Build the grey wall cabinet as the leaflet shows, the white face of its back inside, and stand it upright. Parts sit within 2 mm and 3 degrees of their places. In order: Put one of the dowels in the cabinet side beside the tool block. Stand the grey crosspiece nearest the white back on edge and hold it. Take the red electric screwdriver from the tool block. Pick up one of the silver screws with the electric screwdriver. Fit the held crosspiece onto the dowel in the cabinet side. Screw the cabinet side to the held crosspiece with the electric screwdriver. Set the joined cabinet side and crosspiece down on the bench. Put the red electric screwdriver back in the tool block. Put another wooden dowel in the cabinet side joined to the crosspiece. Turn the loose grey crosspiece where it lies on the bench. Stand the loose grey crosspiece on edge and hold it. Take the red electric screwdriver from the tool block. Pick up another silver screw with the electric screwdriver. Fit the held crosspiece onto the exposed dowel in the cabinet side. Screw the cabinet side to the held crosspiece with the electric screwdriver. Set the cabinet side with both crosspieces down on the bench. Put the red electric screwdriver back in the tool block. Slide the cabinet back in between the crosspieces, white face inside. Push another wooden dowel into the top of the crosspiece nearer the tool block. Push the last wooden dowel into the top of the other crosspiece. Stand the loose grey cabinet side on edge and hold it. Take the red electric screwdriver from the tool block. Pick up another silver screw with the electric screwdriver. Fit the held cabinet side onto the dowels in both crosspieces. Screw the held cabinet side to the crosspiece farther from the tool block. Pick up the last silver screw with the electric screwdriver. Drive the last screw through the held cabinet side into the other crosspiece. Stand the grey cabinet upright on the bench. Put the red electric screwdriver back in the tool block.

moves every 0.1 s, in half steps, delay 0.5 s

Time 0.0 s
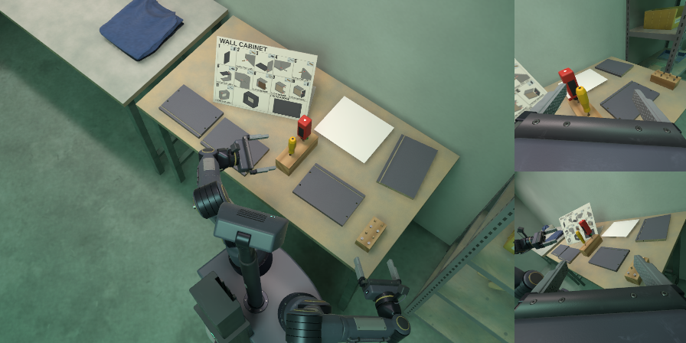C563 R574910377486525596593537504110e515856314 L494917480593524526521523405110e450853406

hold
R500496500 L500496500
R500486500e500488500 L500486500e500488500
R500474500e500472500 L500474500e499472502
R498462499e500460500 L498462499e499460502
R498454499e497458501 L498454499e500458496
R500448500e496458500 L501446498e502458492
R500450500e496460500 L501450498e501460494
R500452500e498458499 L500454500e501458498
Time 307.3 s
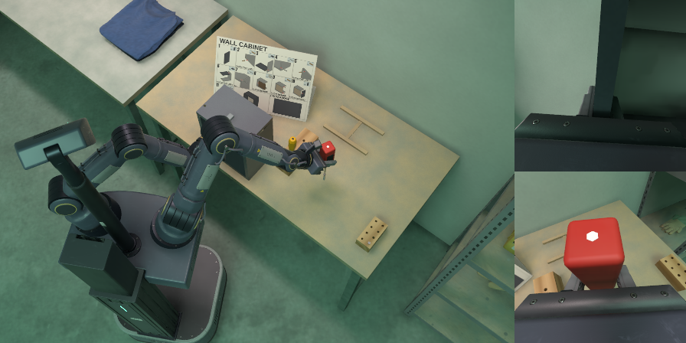C563 R548923477571560536546499411042e457827445 L457914516564500577500600500016e385846452

hold
R494484506
R490468513500498500500 L495534497486500513500
R481444524500494500500 L495526497490500510500
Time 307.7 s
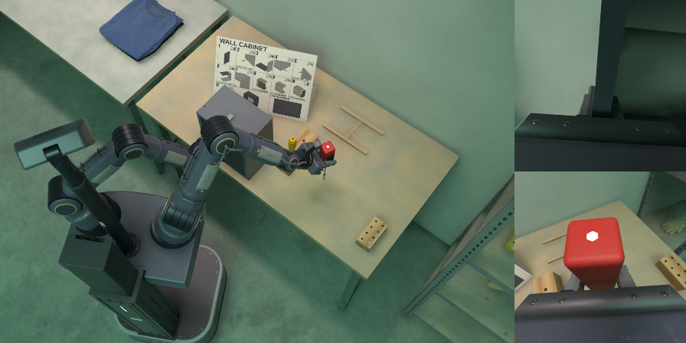C563 R548923477571560536546500411042e457827445 L457914516564500577500600500016e385847452

R474424536500492500500 L495520497492500507500
R470406547500492500500 L497510498495500504500
R468398551500492500500 L497504498499500502500
R466394550500490500500 L497500498
R465396549500490500500 L497496498500500500500
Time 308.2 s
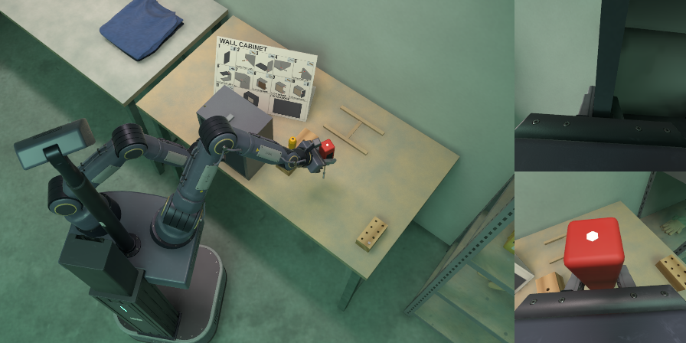C563 R547920479571560537546499411042e455826443 L457914516564500577500600500016e385847452

R463396548501490498500
R458398549501490498500
R450408547502488501500e509500448
R443418546502484501500e518504448
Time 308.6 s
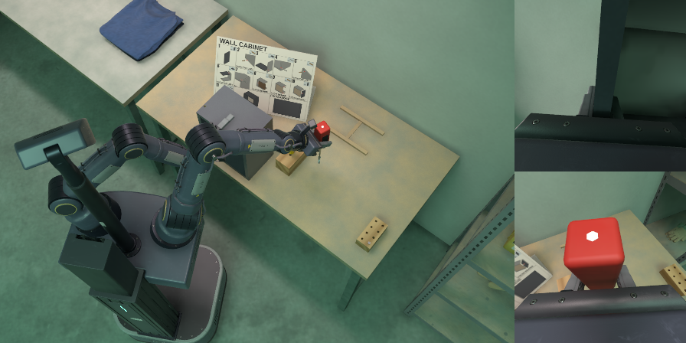C563 R541902488568561541552499414042e447819432 L457914516564500577500600500016e385847452

R434430543500482500500e521506452
R423440541500482500500
R413454538500480500500
R406462535500478500500
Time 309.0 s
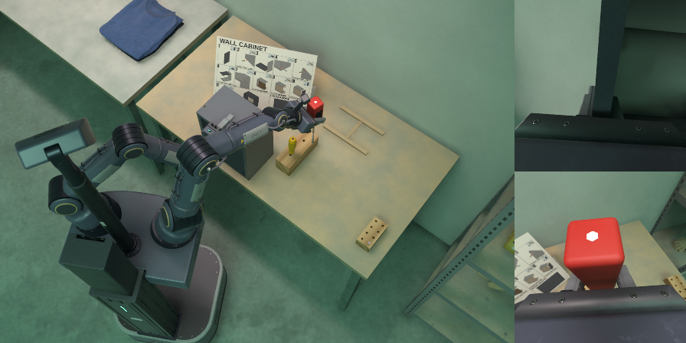C563 R534880499565561545558499418042e443816420 L457914516564500577500600500016e385847452

R398474533500476500500
R390486531500474500500
R383492530500472500500
R377496528500470500500
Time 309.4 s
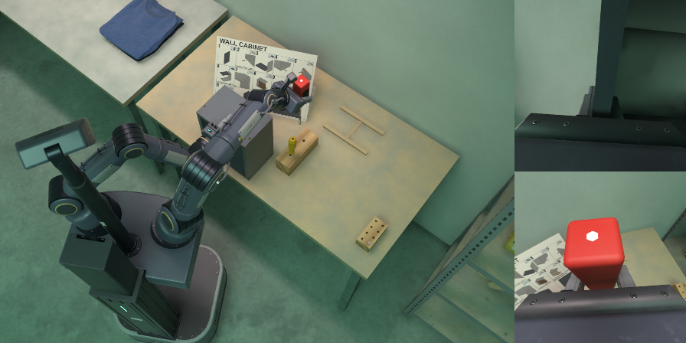C563 R521865508559561553567499426042e448817409 L457914516564500577500600500016e385847452

R376498527499470502500
R378498527499472502500
R376496527499472502500
R376498527500470500500
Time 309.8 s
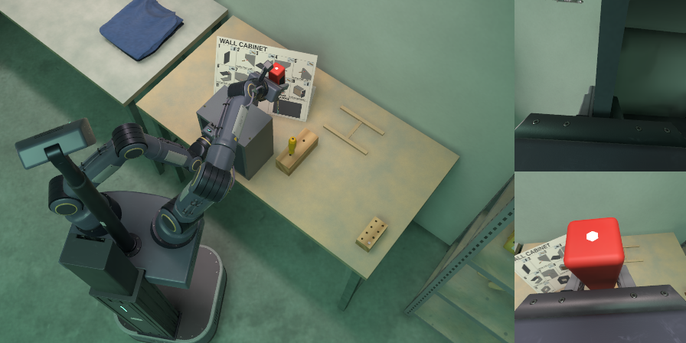C563 R500860516549561562579499439042e454820403 L457914516564500577500600500016e385847452

R378496527500470500500
R378498524500472500500
R387500523501474503500
R396506520501476503500
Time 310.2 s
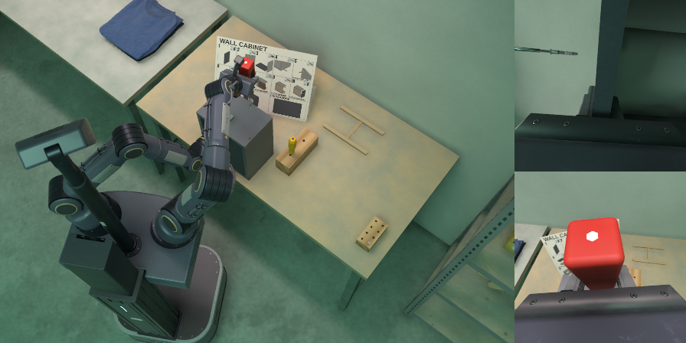C563 R474860523534562571590499457042e455821403 L457914516564500577500600500016e385847452

R430518513500484500500
R460530505500490500500
R488528500
R497522498
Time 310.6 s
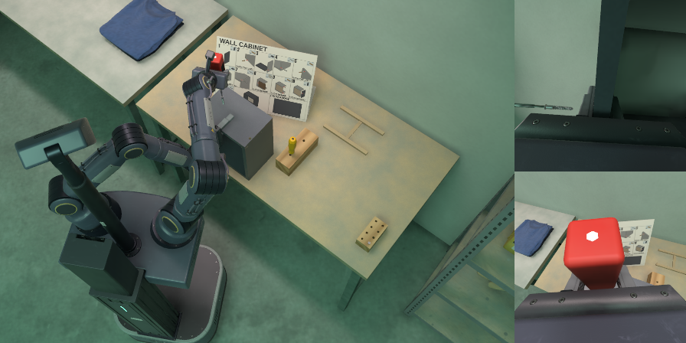C563 R448860529518562576597499477042e450818407 L457914516564500577500600500016e385847452

R498508496
hold
R498496496
hold
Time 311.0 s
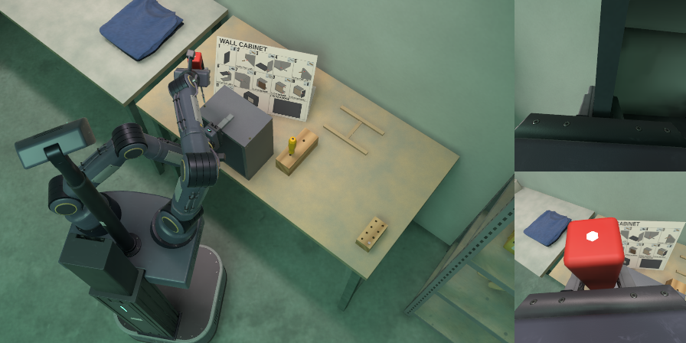C563 R432864533508562578600500490042e445816411 L457914516564500577500600500016e385847452

R497498498
R496504500501500498500
R494514499
R495518497
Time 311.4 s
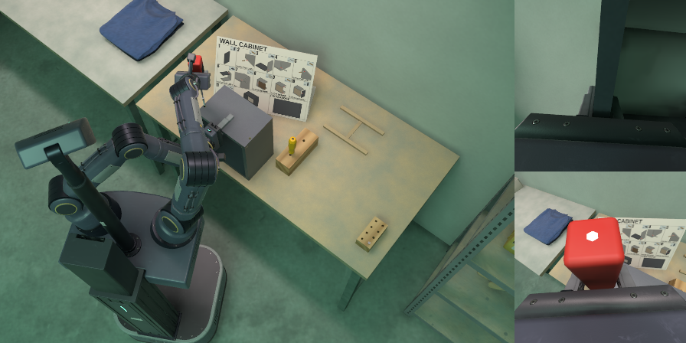C563 R432867533507562578600500491042e445816412 L457914516564500577500600500016e385847452

R497518498
R497518498
R497518498
R498512496
R498506496
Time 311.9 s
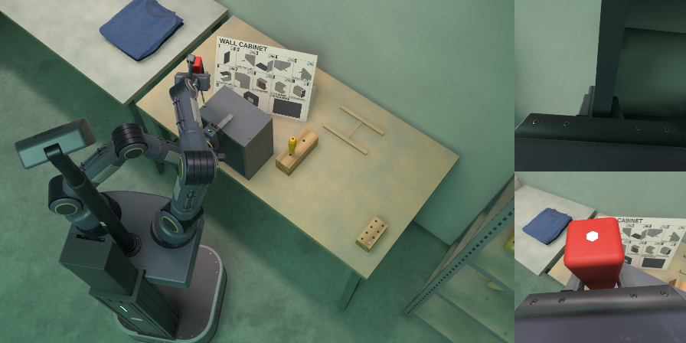C563 R432870533508562578600500491042e444816412 L457914516564500577500600500016e385847452

R498504496
hold
hold
R499508497
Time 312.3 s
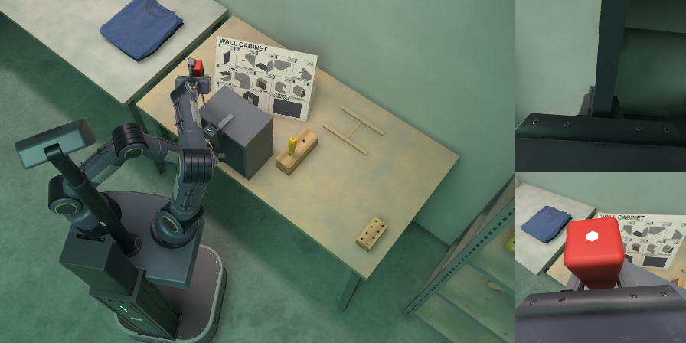C563 R431874533507562578600500491042e443815414 L457914516564500577500600500016e385847452

R499512497
R499516497
hold
R501518498
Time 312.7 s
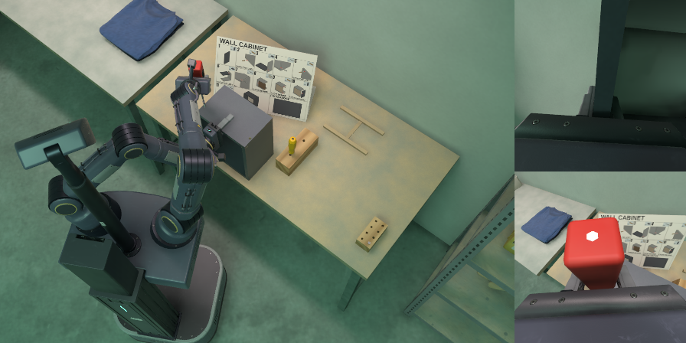C563 R431874533507561579600500491042e443815414 L457914516564500577500600500016e385847452

hold
R499518497
hold
R500518500e484496507
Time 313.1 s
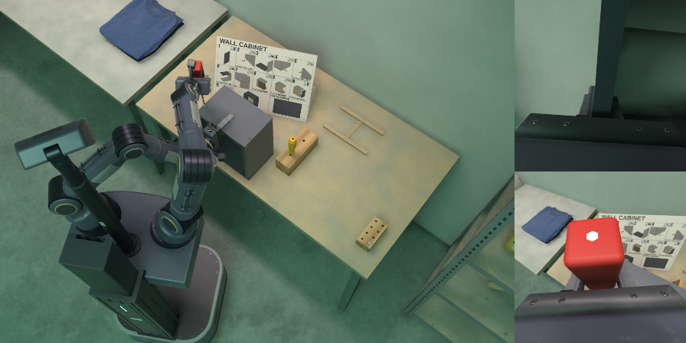C563 R431874533507561579600500492042e443815414 L457914516564500577500600500016e385847452

R500518500
hold
R500518500
hold
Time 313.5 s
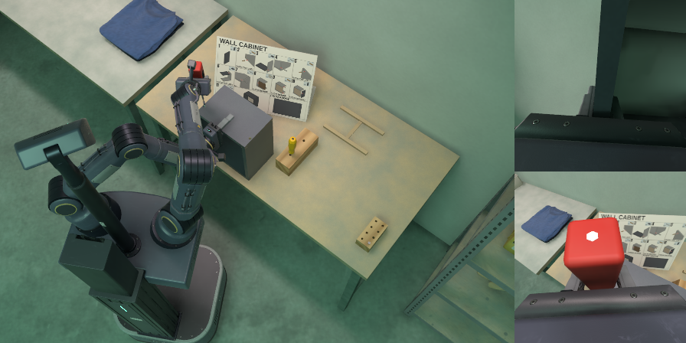C563 R431875533507561579600499492042e443815414 L457914516564500577500600500016e385847452

R500518500
hold
R500518500
hold
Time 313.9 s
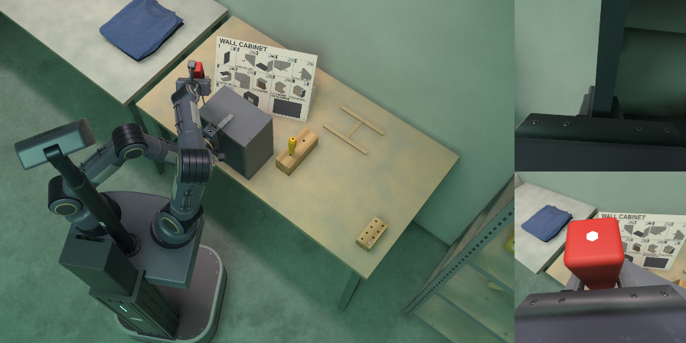C563 R431876533507561579600499492042e442815414 L457914516564500577500600500016e385847452

R500518500
hold
R500518500
hold
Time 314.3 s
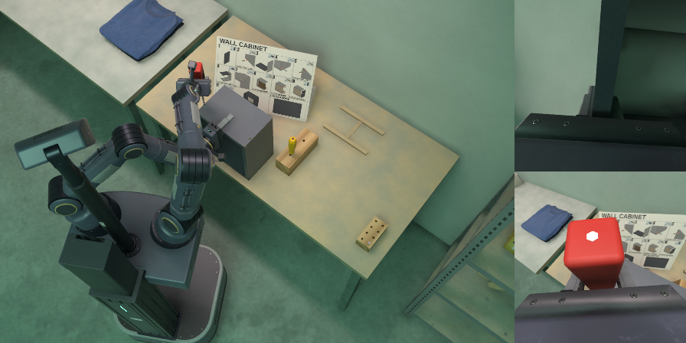C563 R431876533506561579600499492042e442815414 L457914516564500577500600500016e385847452

R500518500
L498496499
hold
R500518500
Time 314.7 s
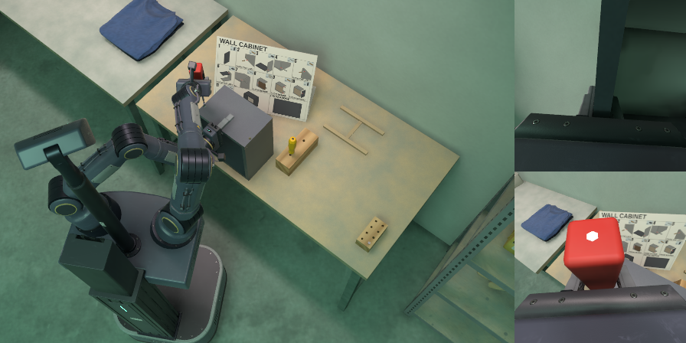C563 R431877533506561579600499493042e441815414 L457914516564500577500600500016e385847452

hold
R501518498
hold
R500518500
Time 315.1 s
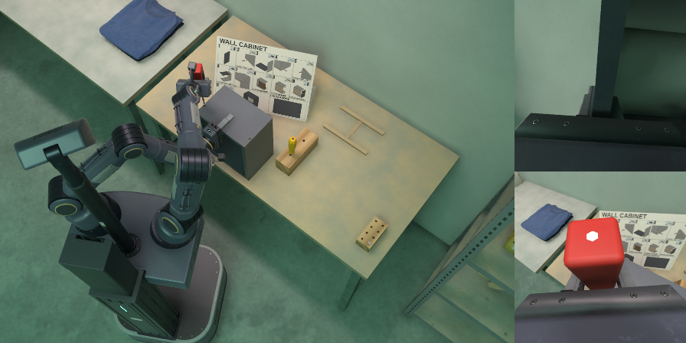C563 R431878533506561579600499493042e441815414 L457914516564500577500600500016e385847452

hold
R500518500
hold
R502518501
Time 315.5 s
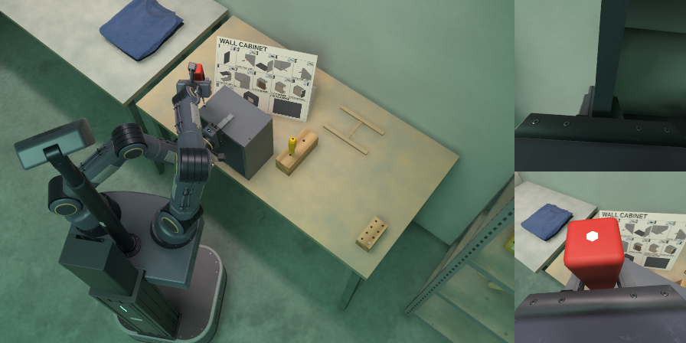C563 R431878533506561579600499493042e441815414 L457914516564500577500600500016e385847452

hold
R503518499
hold
R503518499
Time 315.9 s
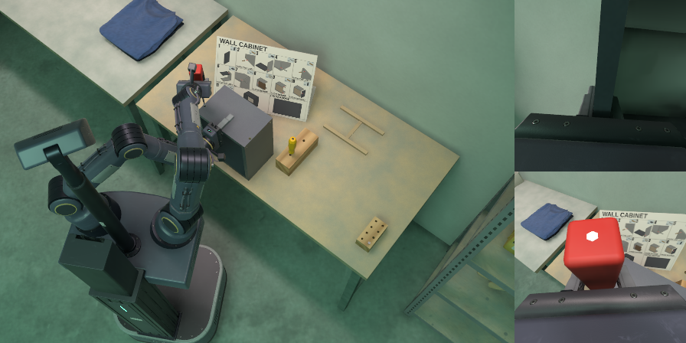C563 R431879533506561579600499494042e441815415 L457914516564500577500600500016e385847452

R502518501
R502518501
R502518501
R503518499
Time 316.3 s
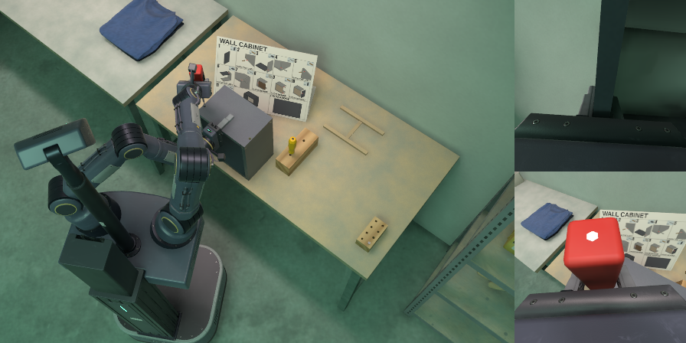C563 R431879533505561579600499494042e441815415 L457914516564500577500600500016e385847452

R503518499
R502520501
hold
R503520499
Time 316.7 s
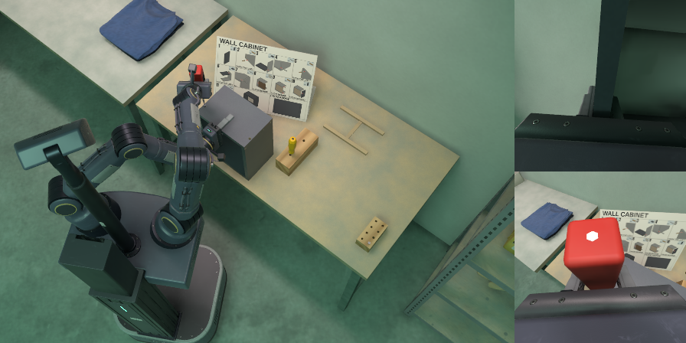C563 R431880533505561579600499494042e441815415 L457914516564500577500600500016e385847452

hold
R503520499
R502520501
R502520501
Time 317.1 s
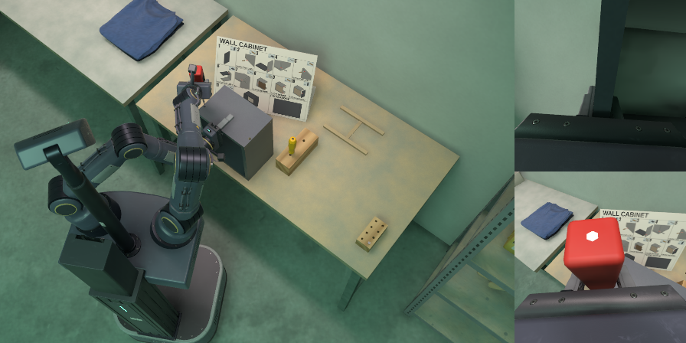C563 R431880533505561579600498494042e440815415 L457914516564500577500600500016e385847452

R504520500
R504520500
R504522500
hold
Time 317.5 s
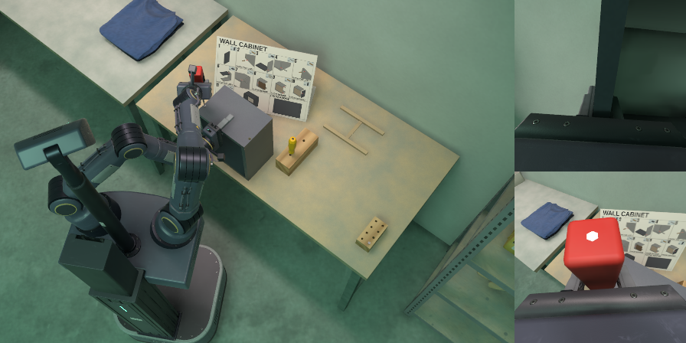C563 R431881533505561579600498495042e440815415 L457914516564500577500600500016e385847452

R502522501
hold
R504522500
R504520500498510503500
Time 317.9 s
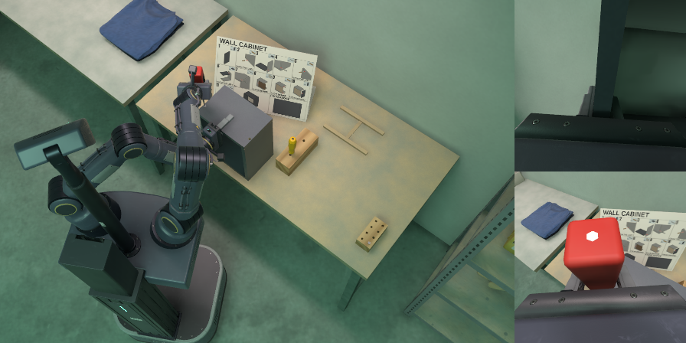C563 R431881533505561579600499495042e440815415 L457914516564500576500600500016e385847452

R504520500
hold
hold
hold
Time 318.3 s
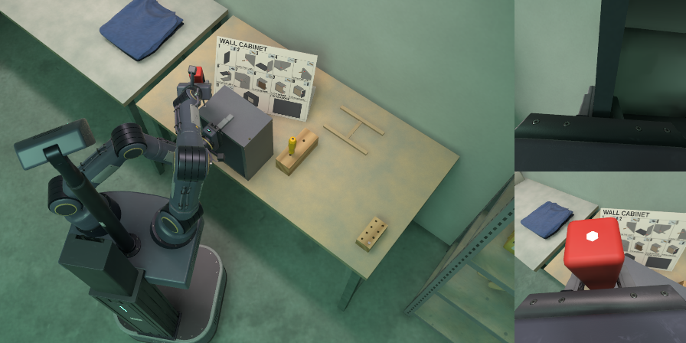C563 R431882533505561579600498495042e440815416 L457914516565500576500600500016e385847452

hold
R504512500498510503500
R503506499499506502500
R501494498500504500500
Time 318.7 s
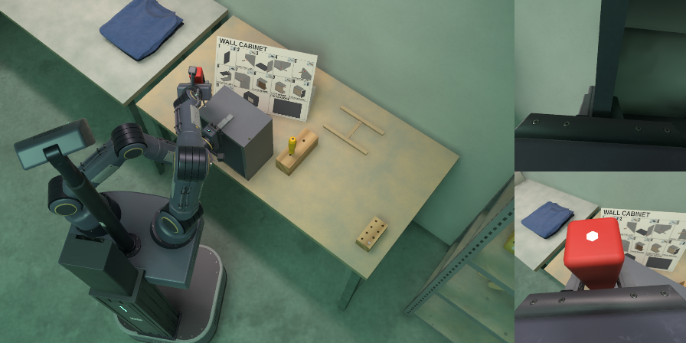C563 R431882533504560580600498496042e440815416 L457914516565500576500600500016e385847452

R499482497500502500500
R498466499
R498450496
R501442494
R512436491501504498500
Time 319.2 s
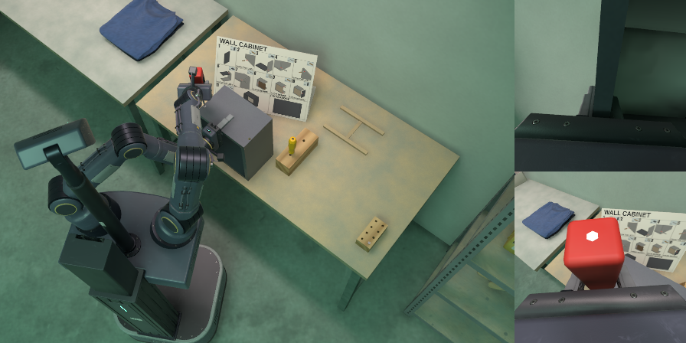C563 R431882532504560580600499496042e441815415 L457914516565500576500600500016e385847452

R545450475500514500500
R579476460500522500500
R601490450500528500500
R610496446500530500500
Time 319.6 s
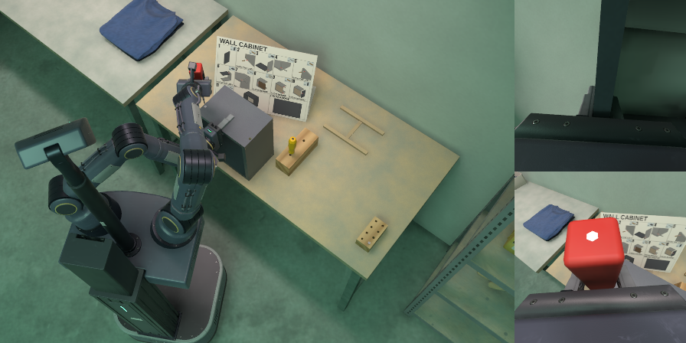C563 R431875532505560580600499495042e443816413 L458914516564500577500600500016e385847452

R611498444500532500500
R609500443500532500500e538530458
R608498445500530500500e530528460
R611498444500530500500e520524461
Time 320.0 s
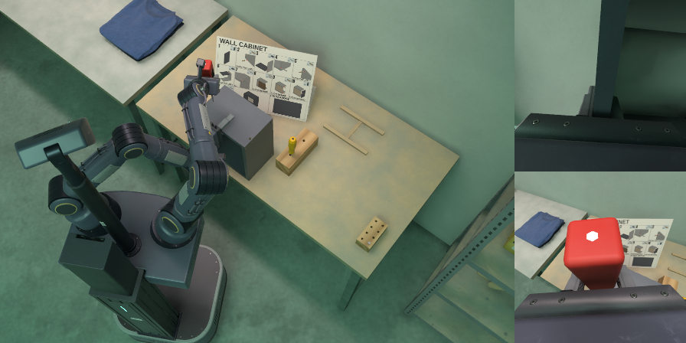C563 R444867527514560578599499483042e452819406 L458914516564500577500600500016e385847452

R609498443498532499500e511518465
R606500441500532500500
R607504439500530500500
R603510437500530500500
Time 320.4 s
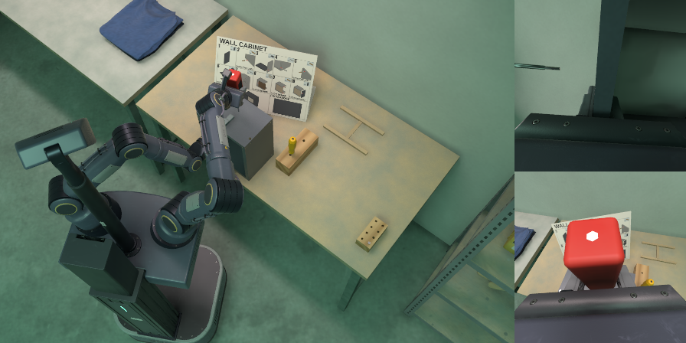C563 R469867515532560573592500461042e462825396 L458914516564500577500600500016e385847452

R596518433500528500500e498510476
R591522430501528498500e499510474
R588528428500526500500e497508477
R583534428500526500500e494506483
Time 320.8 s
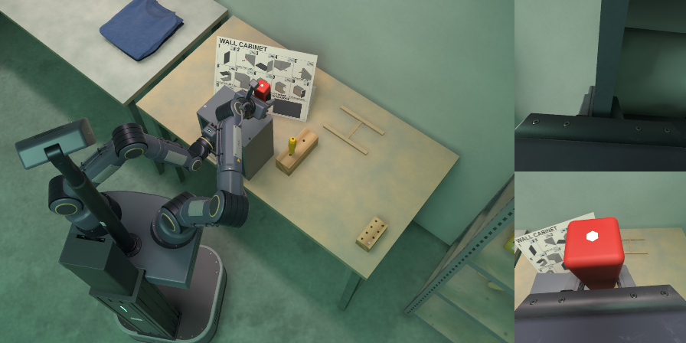C563 R494867503547561564580500441042e465830388 L458914516564500577500600500016e385847452

R579542423500526500500e493504484
R577548420500524500500e493504484
R569550420500522500500e494502487
R568554419498522499500e497502494
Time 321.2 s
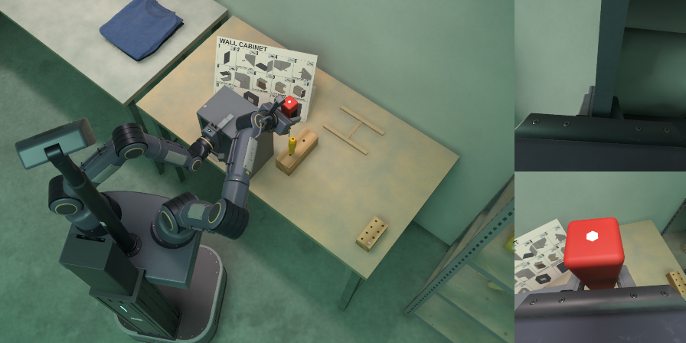C563 R516872489560561553566500425042e464832382 L458914516564500577500600500016e385847452

R569556417498522499500e501502498
R568554419500522500500e509506501
R569556417500524500500e516512500
R570556416500524500500e525522496
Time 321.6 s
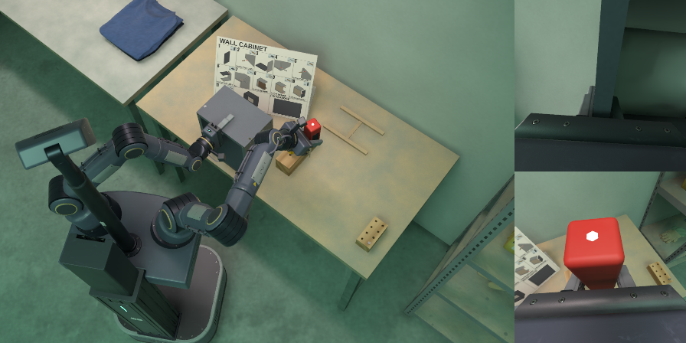C563 R534882472568561541551500414042e463833378 L458914516564500577500600500016e385847452

R568552419500522500500e534532490
R568552419501522498500e540542484
R569556417501522498500
R567554421500522500500
